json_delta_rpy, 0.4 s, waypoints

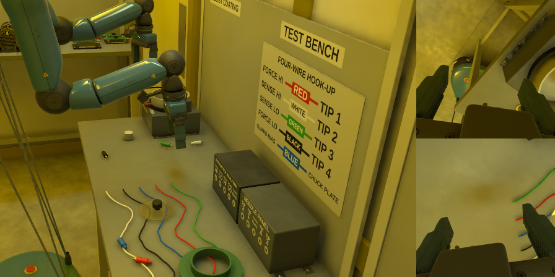R 437 -351 131, 8 -2 -100, -34 -94 0, 94. L 606 155 196, 0 0 -100, 17 -98 0, 94. Base. Camera -222 -1378 709, 54 72 -43, 81 -58 5

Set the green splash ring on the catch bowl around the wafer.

{"right": {"position": {"x": -48.0, "y": -91.7, "z": -14.5}, "rotation": {"roll": -0.6, "pitch": -1.1, "yaw": -9.0}}, "left": {"position": {"x": -0.4, "y": -0.1, "z": 0.3}}}
